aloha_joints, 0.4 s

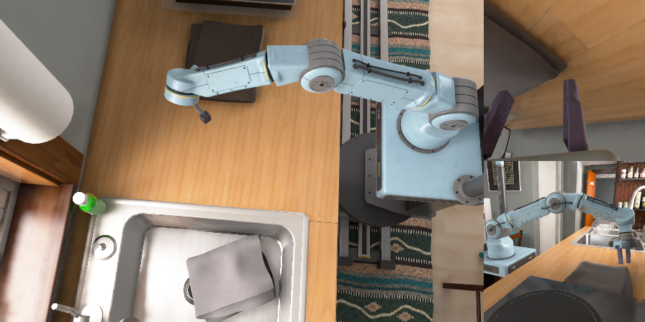R joints 0 62 12 48 -55 77 26, 785 -7 962, 17 -31 -93, 52 83 -18, 55. Torso joints 539. Base. Camera 569 486 2057, 3 -27 -96, -100 -9 0
[-0.003, 1.078, 0.206, 0.834, -0.951, 1.351, 0.454, 0.76, 0.539, 0.000, 0.000, 0.000]

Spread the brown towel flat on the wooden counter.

[-0.001, 1.125, 0.201, 0.802, -0.947, 1.329, 0.459, 0.61, 0.539, 0.000, 0.000, 0.000]
